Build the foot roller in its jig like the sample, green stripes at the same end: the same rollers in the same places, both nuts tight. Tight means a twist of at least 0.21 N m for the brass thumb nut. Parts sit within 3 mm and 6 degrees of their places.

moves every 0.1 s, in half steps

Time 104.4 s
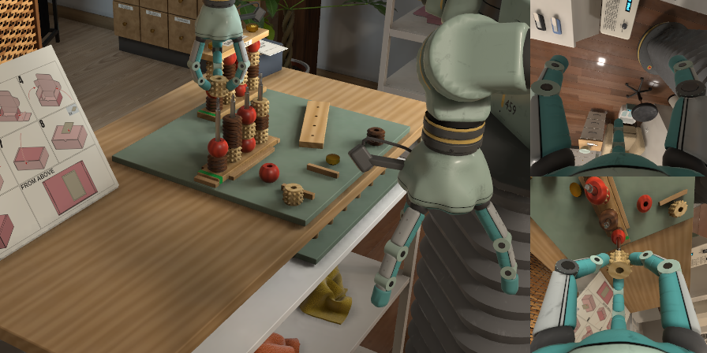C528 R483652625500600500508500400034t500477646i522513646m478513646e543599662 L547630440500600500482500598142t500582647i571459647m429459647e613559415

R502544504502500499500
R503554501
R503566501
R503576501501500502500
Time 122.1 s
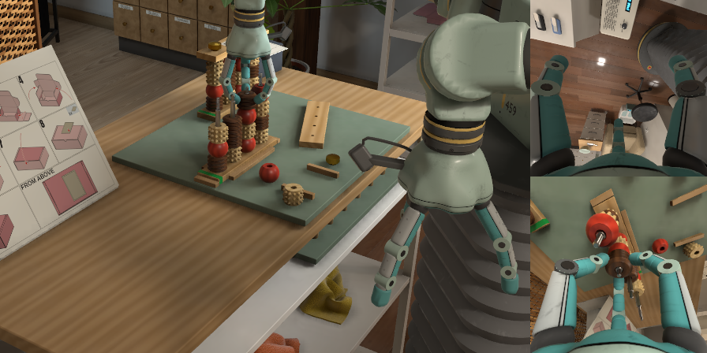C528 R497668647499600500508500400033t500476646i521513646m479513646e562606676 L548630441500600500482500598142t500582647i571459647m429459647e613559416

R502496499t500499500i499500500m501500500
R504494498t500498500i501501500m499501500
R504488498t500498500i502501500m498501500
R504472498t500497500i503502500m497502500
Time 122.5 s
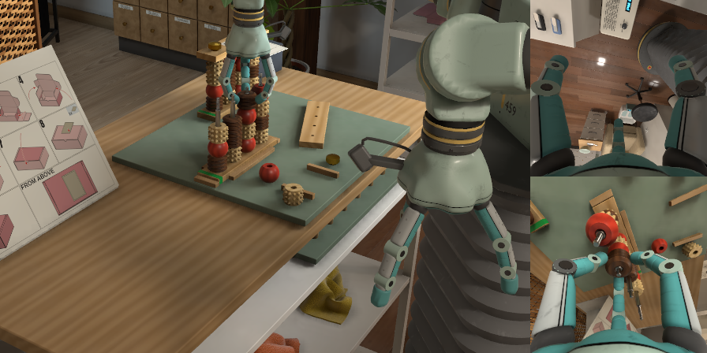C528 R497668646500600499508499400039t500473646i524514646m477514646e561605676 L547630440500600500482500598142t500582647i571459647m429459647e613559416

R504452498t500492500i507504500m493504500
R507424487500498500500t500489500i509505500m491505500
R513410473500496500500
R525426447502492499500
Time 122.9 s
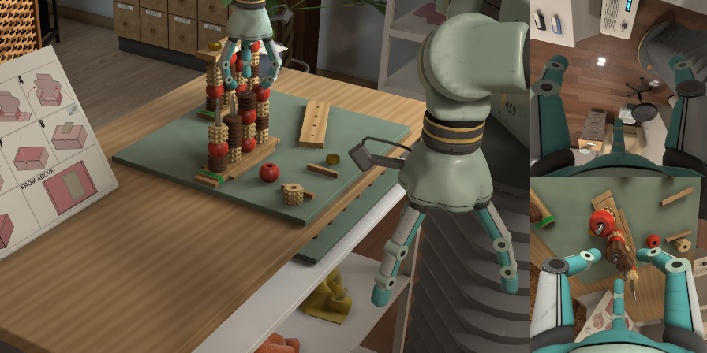C528 R498657644500600499510499400059t500462646i532519647m468519646e561603676 L548630441500600500482500598142t500582647i571459647m429459647e613559416

R537462426502488499500
R541512412502486499500
R542554410500486500500m499500500
R539586418500488500500
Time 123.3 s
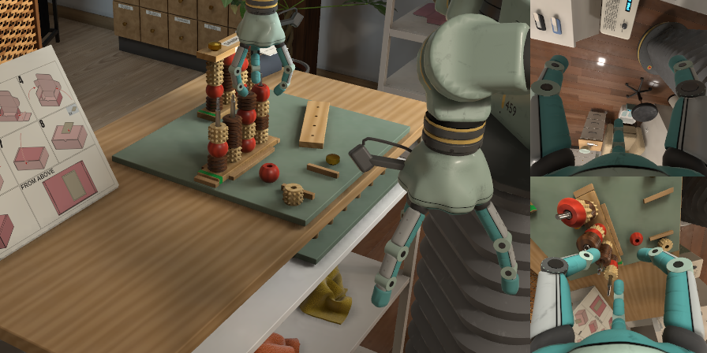C528 R503659632500600501516501401060t500462646i533519647m467519646e560602675 L548630440500600500482500598142t500582647i571459647m429459647e613559416

R536604428497490499500e479532488
R531616442497492499500e475536486
R526622454
R520614468498496501500
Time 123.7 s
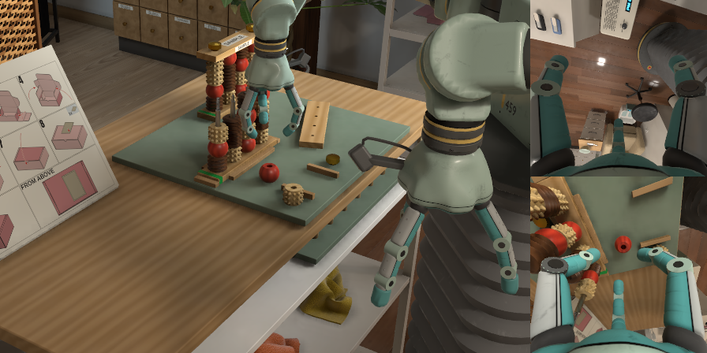C528 R508677623501600500521500402061t500462646i533519646m467519646e556608673 L547630440500600500482500598142t500582647i571459647m429459647e613559416

R513600480
R508574489
R504550496
R504528498
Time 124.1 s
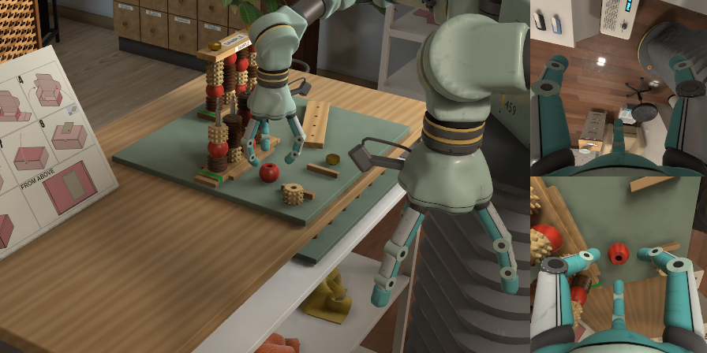C528 R509689621500600500521500402061t500462646i533519646m467519646e555613672 L547630440500600500482500598142t500582647i571459647m429459647e613559416

hold
hold
hold
hold
R501526502502500499500t500504500i497498500m503498500
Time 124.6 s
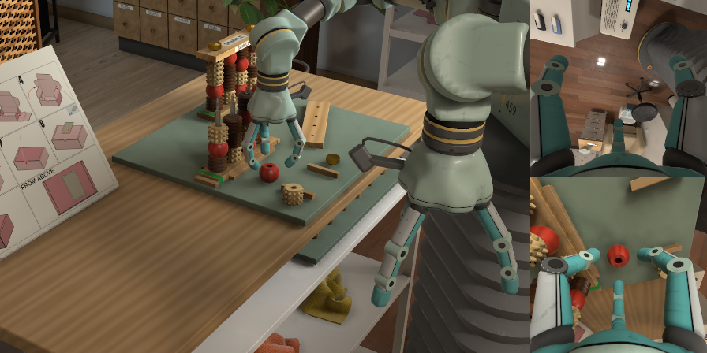C528 R509690621500600499521499402061t500462646i533519647m467519646e555614672 L548630440500600500482500598142t500582647i571459647m429459647e613559416

R502550504t500512500i490494500m510494500
R502554504i490494500
R501536502i493496500
R502516499t500506498i492495497m508496497
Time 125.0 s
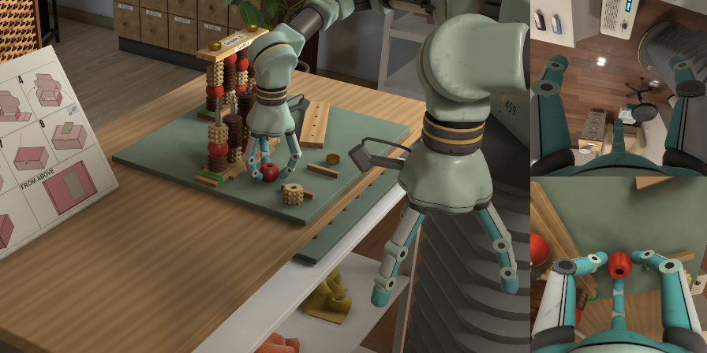C528 R509697621501600500521500402039t500473646i524514647m476514646e554617671 L547630440500600500482500598142t500582647i571459647m429459647e613559415

Rt500514495i483490492m517490493
Rt500521491i475486486m525486487
Rt500520491i475486486m525486487
R503496501m523486487
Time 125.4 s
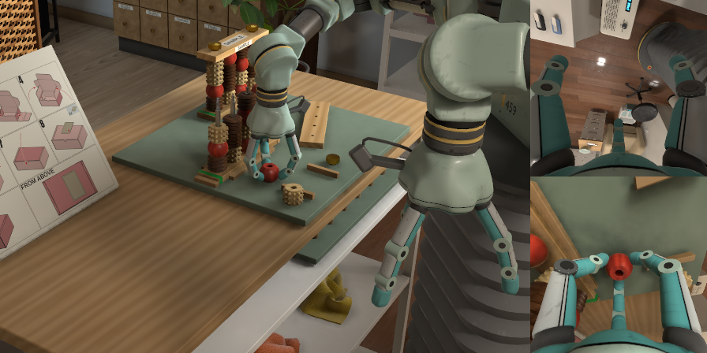C528 R509698621501600500521500402033t500476646i522512645m479513645e554617671 L548630440500600500482500598142t500582647i571459647m429459647e613559416

R503490501t500518491i476487487m521487488
R503472501t500517492i477488488m520487489
R500448500t500516493
R500416500
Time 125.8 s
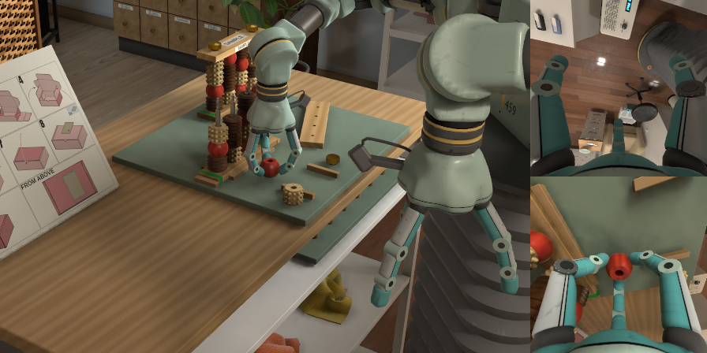C528 R509694621501600500521500402033t500476645i522512645m479513645e554616671 L547630440500600500482500598142t500582647i571459647m429459647e613559416

R496388502i478489489
R490370507500502500500m519487490e505448506 Le494502501
R483364515500504500500e504446503
R470366526500506500500e499446498
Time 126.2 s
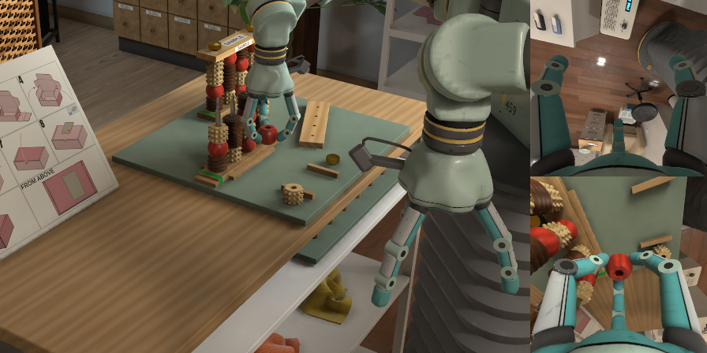C528 R507675622500600500520500402034t500476645i522513645m478513645e556609673 L548630440500600500482500598142t500582647i571459647m429459647e613559415

R457372535500510500500e495448494
R443382546500512500500
R433398554500514500500
R430428557500514500500
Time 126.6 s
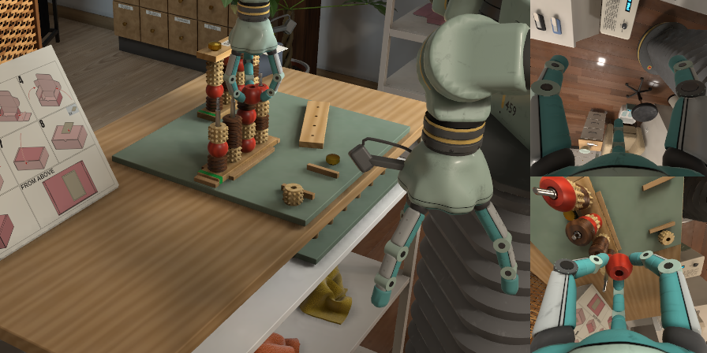C528 R498657629500600500514500401034t500476645i522513645m478512645e555601672 L547630440500600500482500598142t500582647i571459647m429459647e613559415

R437462554500514500500
R454494538t500515493i479489490m519488490
R474512524
R489514510
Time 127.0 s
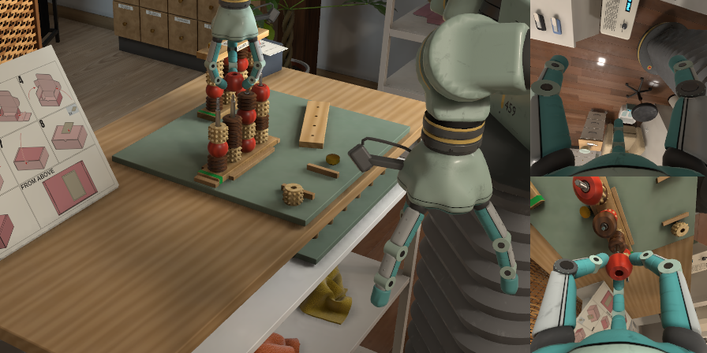C528 R490656635501600500509500400034t500476645i522513645m478512645e552599670 L547630440500600500482500598142t500582647i571459647m429459647e613559415

hold
hold
hold
hold
R503510501501502502500
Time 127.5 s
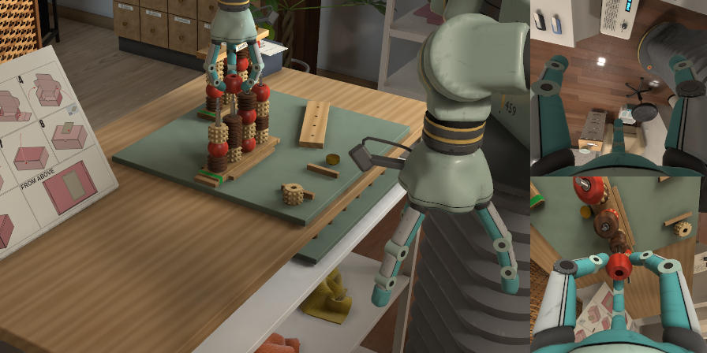C528 R490657636500600500509500400034t500476645i522513646m478512645e552600669 L548630440500600500482500598142t500582647i571459647m429459647e613559415

R503522501
R504536503
R503544501
R503550501
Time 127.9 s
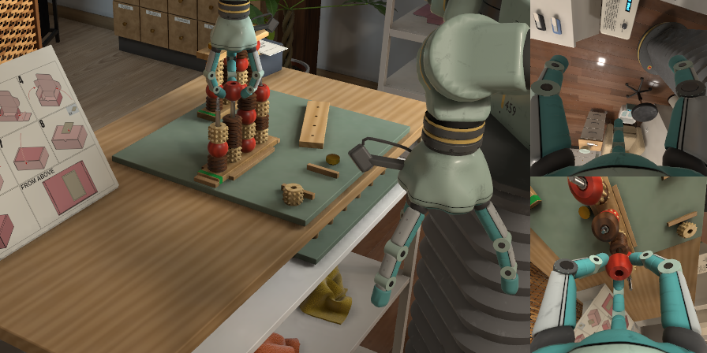C528 R490662636500600500508500400034t500476645i522513646m478512645e552602670 L547630440500600500482500598142t500582647i571459647m429459647e613559415

R502552499
R503544501
R502534499
hold
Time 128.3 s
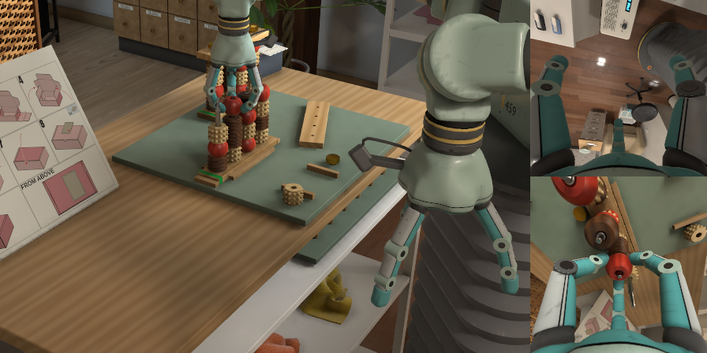C528 R490669636500600500508500400034t500476645i522513646m478513645e552605670 L547630440500600500482500598142t500582647i571459647m429459647e613559415

R503508501
hold
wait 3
Rt500508497i489494496m510493496
R502496499t500499500i499500500m501500500
